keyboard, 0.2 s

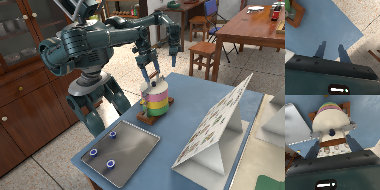R 4 438 789, 21 97 -15, 61 -1 80, 83. L 143 504 1038, 0 100 -1, 21 1 98, 41. Base. Camera 667, -6 57 82, 99 11 0

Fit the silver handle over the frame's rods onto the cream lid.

R> z13
